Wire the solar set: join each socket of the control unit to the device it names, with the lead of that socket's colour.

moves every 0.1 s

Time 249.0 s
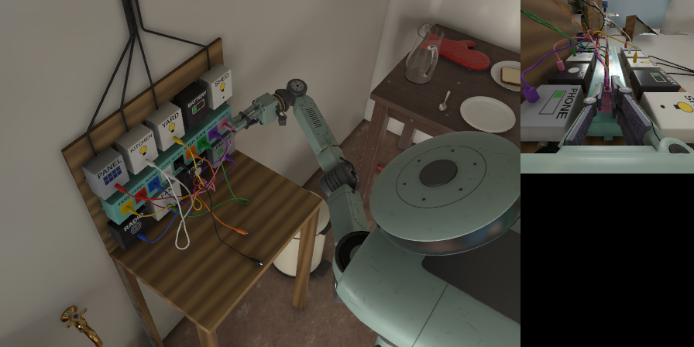C550 R480766520423500436500400500011e556777475

R500500499500501500500
hold
hold
hold
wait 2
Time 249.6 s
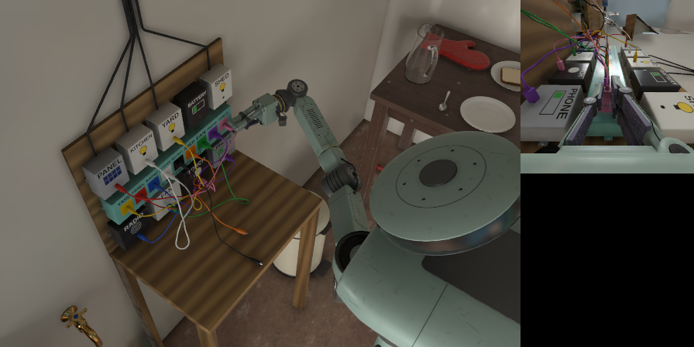C550 R480766520423500437500400500011e557778475

R498500501501501500500
R497500502501503499500
R495500504501503500500
R494500505
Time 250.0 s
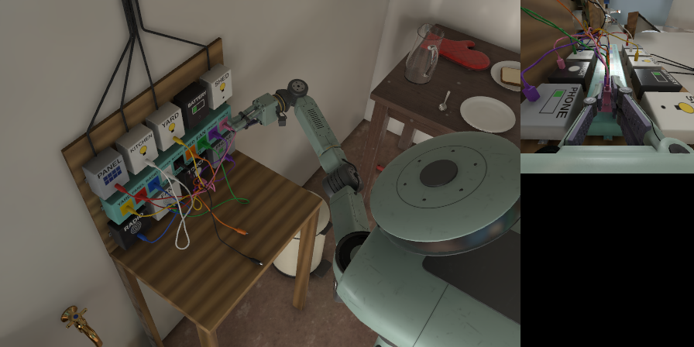C550 R479766520422501438499400499011e558778474

R493500506500501500500
R492499506499500500500
R492500506499500501500
hold
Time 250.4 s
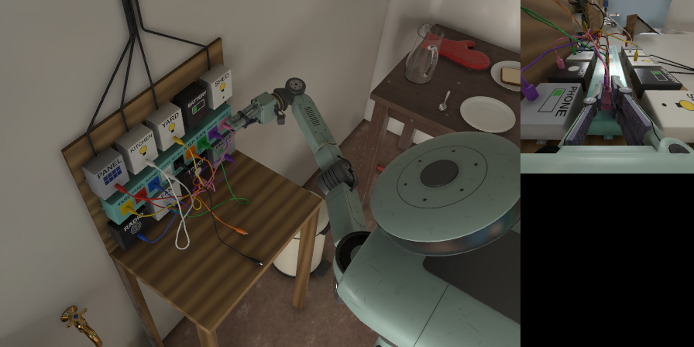C550 R478766521423501436499400500011e553775475

hold
hold
R497500501500501500510
R501500501501502500500
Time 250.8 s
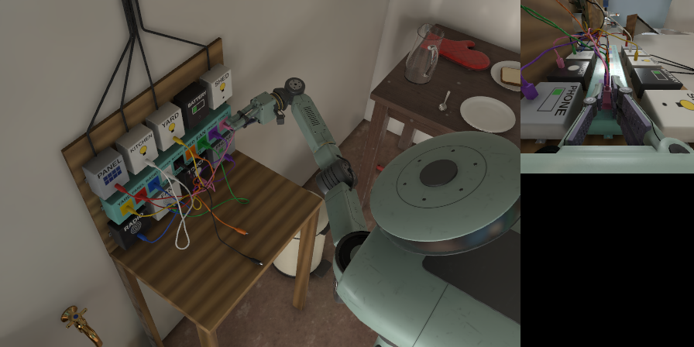C550 R478766521423501436499400499014e553775475

R508500506502508499500
R519497510504514497500
R528490505509513493500
R532482494515507488500
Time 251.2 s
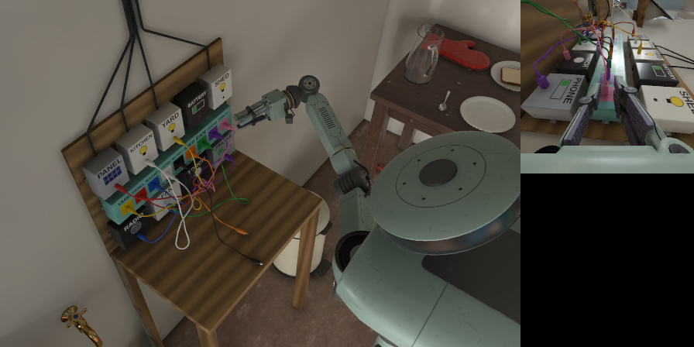C550 R486763523415512449492401491022e566780474

R533479481519498483500e537474499
R534480473522490480500e528461501
R531490463525481477500e518458501
R527499456529476476500e520452499
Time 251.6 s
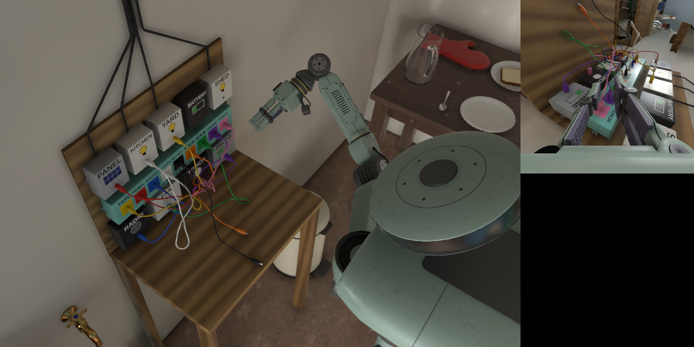C550 R499757511433551447470415456022e579768473

R522507452533475476500e533445490
R520511452536476478500e541437482
R513515454531469485500e526444484
R505517456524460491500e508457490
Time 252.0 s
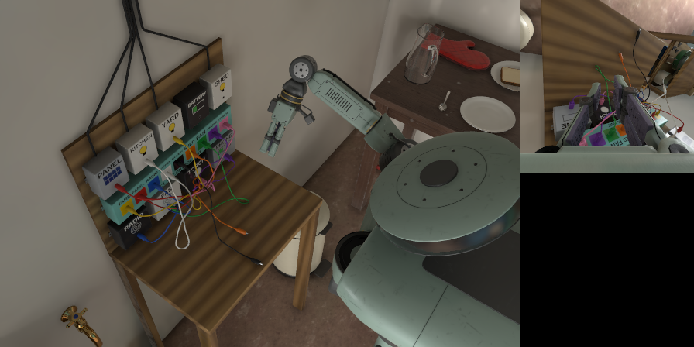C550 R506762492469586461479453414022e592745468

R498519460515454495500e493470497
R494518463510452498500e485472500
R492517465507451499500e481478502
R492517467507452501500e482483502
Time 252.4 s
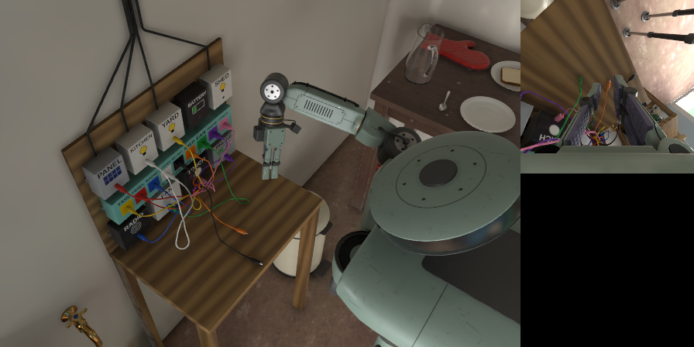C550 R503769477497593463539467414022e588734467

R492518466507451502500e483495505
R492518466506452503500e485491503
R492517466506452504500e485496504
R492517466505452505500e487505506
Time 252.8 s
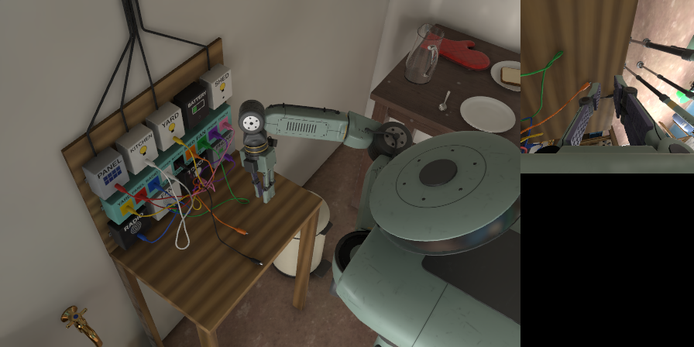C550 R500777463514596477587477457022e581730469

R491518467504452507500e488502504
R490518467502452507500e489498503
R491518465502451507500e488506505
R491518465500451508500e487520509
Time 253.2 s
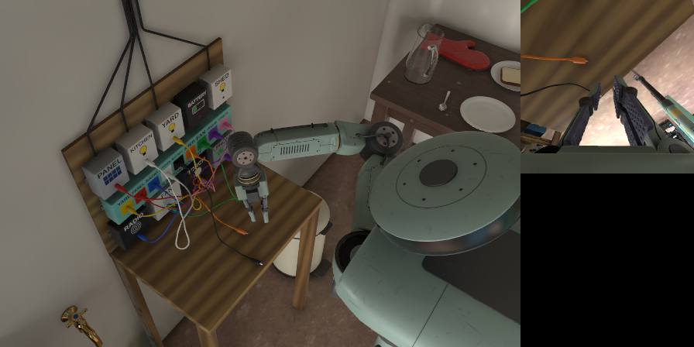C550 R497784449516598491597487522022e576732471

R490518465499451508500e489511506
R490518466497453507500e487504504
R492522467497455506500e485513506
R492526470496458506500e485527509
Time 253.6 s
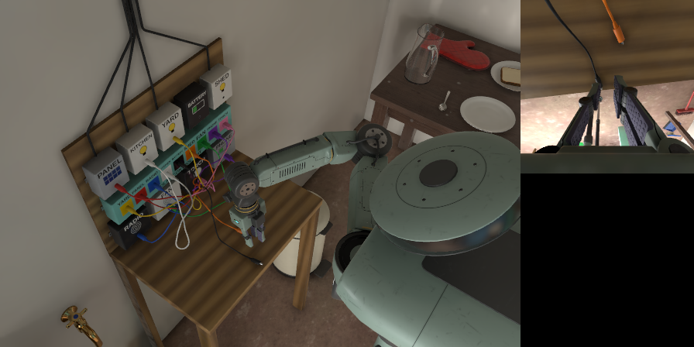C550 R493793435510599497564496577022e570737473

R495527480496472504500e490527507
R497525489497486502500e495519504
R499515496499495501500e499510502
hold
